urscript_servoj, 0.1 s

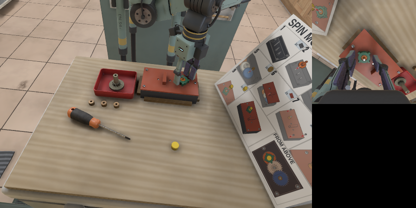R joints -95 107 67 119 63 101 101, 549 189 88, 0 -1 -100, 74 -67 0, 47. Torso joints 563. Base. Camera 1032 135 516, -63 -3 -78, -14 99 7
servoj([-1.6532, 1.8713, 1.1639, 2.0778, 1.0986, 1.7559, 1.7693])
rq_move(154)
set_torso([0.563])
set_base([0.000, 0.000, 0.0000])

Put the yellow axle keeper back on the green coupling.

servoj([-1.6159, 1.9116, 1.1297, 1.9974, 1.0616, 1.7993, 1.7834])
rq_move(187)
